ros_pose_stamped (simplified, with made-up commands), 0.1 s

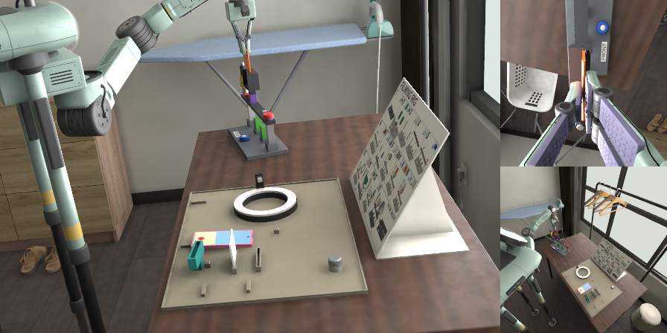R 790 137 1071, 0 -1 -100, -96 27 0, 2. Base. Camera -131 -1684 1497, 41 83 -38, 87 -48 -11
pose: {position: {x: 0.7903, y: 0.1367, z: 1.0707}, orientation: {x: 0.606, y: -0.796, z: 0.004, w: 0.002}}
gripper: {position: 0.0022}
base: {forward: 0.0000, left: 0.0000, turn_left: 0.000}

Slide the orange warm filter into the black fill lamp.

pose: {position: {x: 0.7909, y: 0.1370, z: 1.0626}, orientation: {x: 0.606, y: -0.796, z: 0.004, w: 0.006}}
gripper: {position: 0.0000}
base: {forward: 0.0000, left: -0.0002, turn_left: 0.000}
